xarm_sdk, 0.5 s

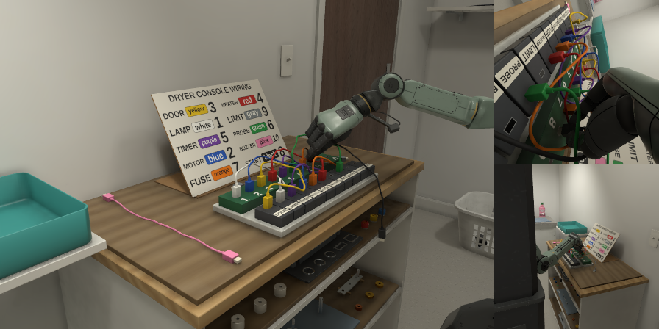R 519 -586 938, 5 -60 -80, 99 -10 13, 2, tips 16 42 148, 22 71 150, 8 54 76, -14 52 67. Base. Camera 1457 -34 1267, -72 -61 -32, -65 76 0
arm.set_servo_cartesian([519.4, -586.2, 937.7, 170.9, 35.9, 79.0])
arm.set_gripper_position(14)
arm.move_thumb(16.4, 41.8, 148.1)
arm.move_index(21.9, 71.3, 150.4)
arm.move_middle(8.0, 54.1, 75.5)
arm.move_ring(-13.6, 51.6, 67.2)
base.move(0.0, 0.0, 0.0)

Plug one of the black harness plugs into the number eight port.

arm.set_servo_cartesian([518.8, -586.5, 935.5, 171.1, 35.8, 79.2])
arm.set_gripper_position(0)
arm.move_thumb(23.3, 74.8, 134.2)
arm.move_index(28.0, 37.3, 134.4)
arm.move_middle(7.9, 54.1, 74.8)
arm.move_ring(-13.5, 52.0, 66.6)
base.move(0.1, 0.0, 0.0)
